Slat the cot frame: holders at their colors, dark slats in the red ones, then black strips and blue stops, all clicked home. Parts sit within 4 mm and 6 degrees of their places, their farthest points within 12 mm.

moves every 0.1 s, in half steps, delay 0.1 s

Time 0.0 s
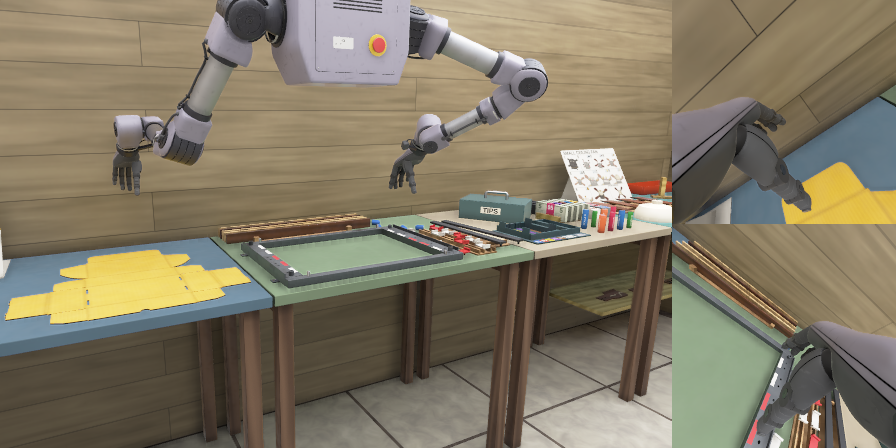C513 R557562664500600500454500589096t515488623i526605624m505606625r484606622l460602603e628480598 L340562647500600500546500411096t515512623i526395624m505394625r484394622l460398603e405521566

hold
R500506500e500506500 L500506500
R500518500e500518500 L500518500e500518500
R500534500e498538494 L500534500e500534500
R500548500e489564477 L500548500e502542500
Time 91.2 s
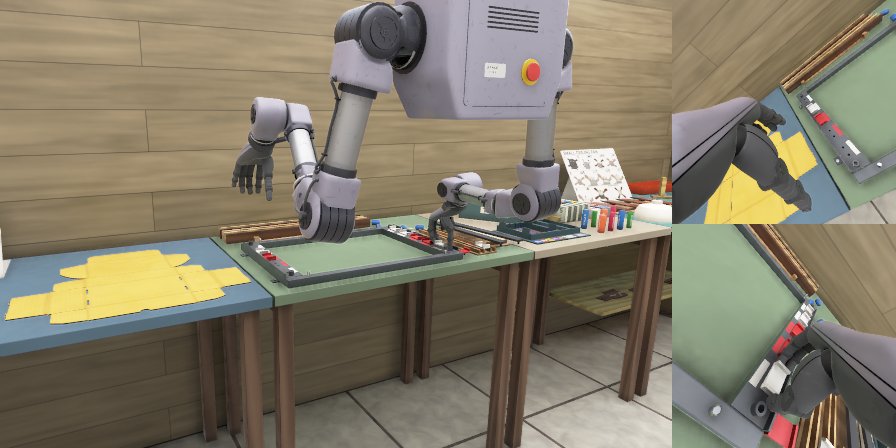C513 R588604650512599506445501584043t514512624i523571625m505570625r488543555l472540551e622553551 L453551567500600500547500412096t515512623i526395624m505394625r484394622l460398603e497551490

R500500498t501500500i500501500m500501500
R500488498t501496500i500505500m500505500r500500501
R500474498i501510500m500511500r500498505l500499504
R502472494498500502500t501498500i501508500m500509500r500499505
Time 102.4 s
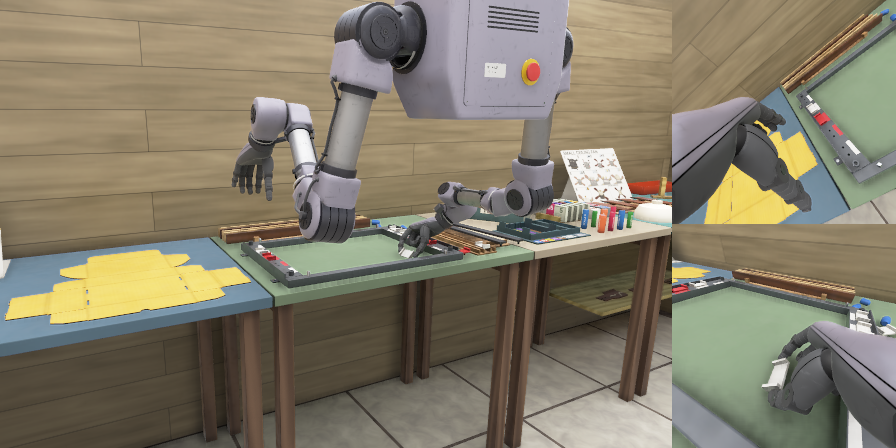C513 R560611640457586471441497580027t515519624i523578626m505545563r488543556l472540551e621551560 L453551567500600500547500412096t515512623i526395624m505394625r484394622l460398603e497551490

Rt501493500i501506500m500499503r500499503l500499502
Rt500492500i501507500m500499507r500498506l500499504
Rt499495500i500503500m500498507r500497507l500499504
Rt499499500i500499500m500500506r500499505l500499505
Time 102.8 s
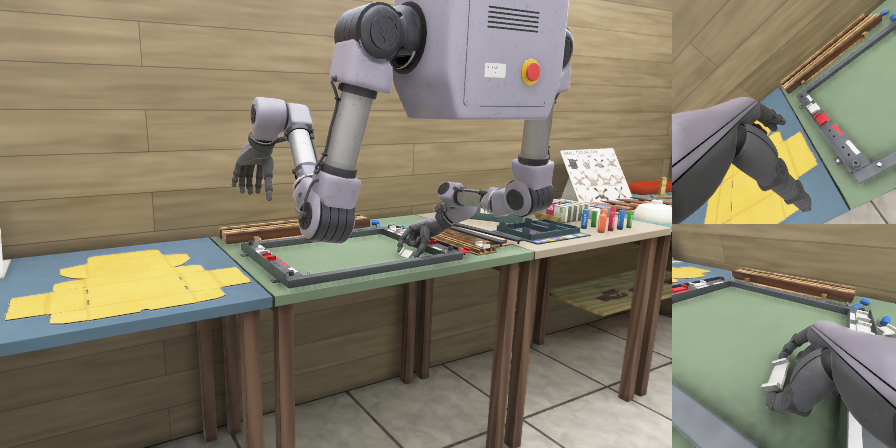C513 R560611639457586471441497580035t516513624i524583626m505544566r488542559l472539553e621551560 L453551567500600500547500412096t515512623i526395624m505394625r484394622l460398603e497551490

Rt500501500i500497500m500500504r500500504l500499504
Ri500497500m500501503l500499504
Ri500497500
Rm500500501
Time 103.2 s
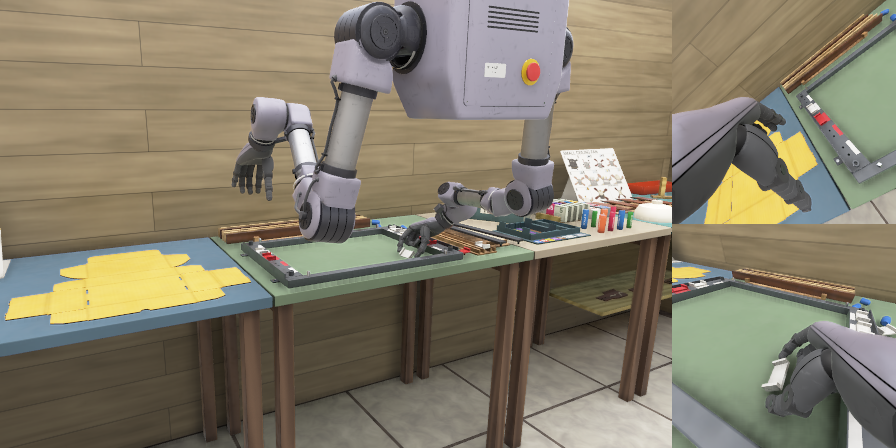C513 R560611639457586471441497580035t515512624i524581626m505543573r489540565l473538559e621551560 L453551567500600500547500412096t515512623i526395624m505394625r484394622l460398603e497551490

R500498500m500500501
R500488500
R500476500
R500452500
R500432500
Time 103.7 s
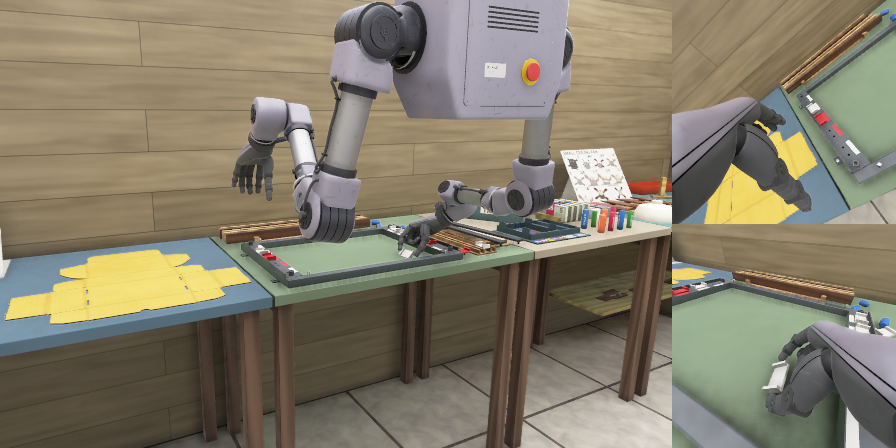C513 R560608639457586471441497580034t515513624i523580626m505544574r489540566l473538560e622551560 L453551567500600500547500412096t515512623i526395624m505394625r484394622l460398603e497551490

R500434500
R500452500
R500476500
hold
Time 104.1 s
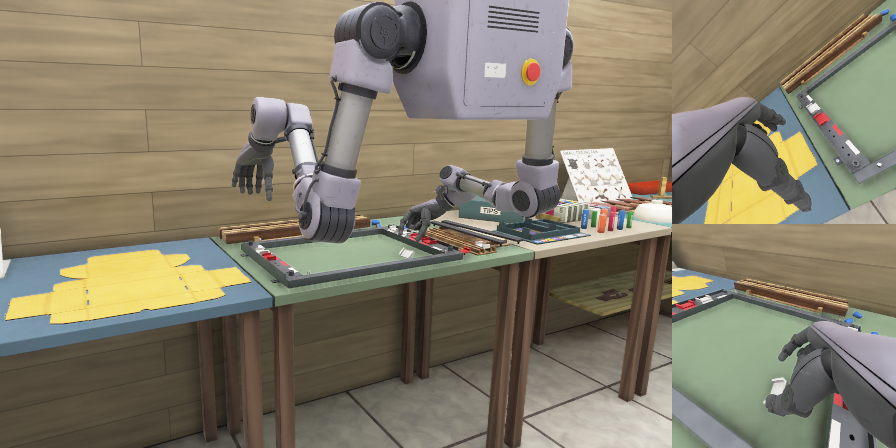C513 R560596639458586472441497580034t515513624i523580626m505544574r489540566l473538560e624551558 L453551567500600500547500412096t515512623i526395624m505394625r484394622l460398603e497551490

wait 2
R500500500i500501500
Rt500494501i501508501m500501511
Rt500485501i502517501m500509532
Rt500479500i502519500m500538547
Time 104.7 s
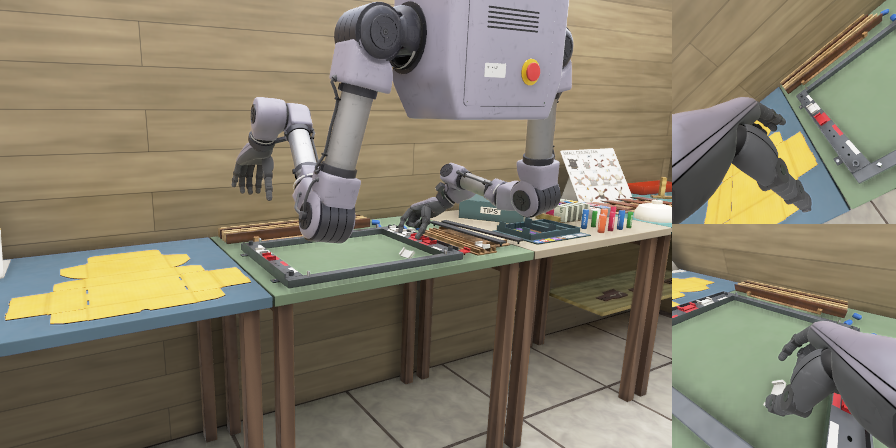C513 R560595640457586471441497580036t515511624i524582626m505543577r489540566l473538560e625551559 L453551567500600500547500412096t515512623i526395624m505394625r484394622l460398603e497551490

Rt500482498i502516498m500559537
Ri501509498m500545517
Rm500528502
Rm500511499
